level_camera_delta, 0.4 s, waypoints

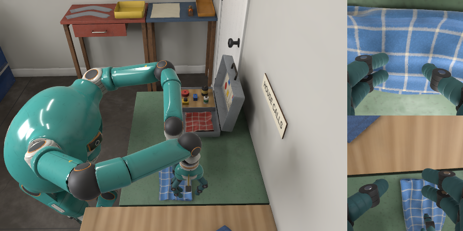R 32 859 585, 0 100 -1, -100 0 2, 40, tips 0 -29 145, 12 28 147, -12 28 147. L -18 975 790, -1 100 0, 3 0 -100, 40, tips 0 29 146, 12 -28 147, -12 -28 146. Base. Camera 1014, -1 66 75, 100 2 0

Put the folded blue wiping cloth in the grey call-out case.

R500499500500500500501t500500500i500501500m500500500 L498524500500500500500t500501500i500500500m500500500
